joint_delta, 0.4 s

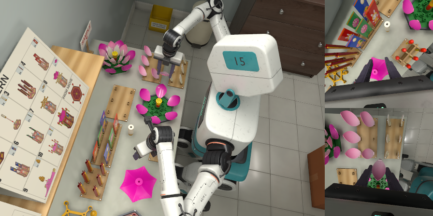R joints 127 48 -105 118 -63 90 -22, 364 -189 134, -1 -1 -100, -100 2 1, 50. L joints 134 69 -104 134 -72 93 25, 346 260 148, 24 0 -97, -63 -76 -16, 46. Torso joints 211. Base. Camera 286 651 1265, 3 -49 -87, -96 -27 12

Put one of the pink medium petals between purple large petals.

R430400576483548514175490 L501500501499501500499500 B500500500
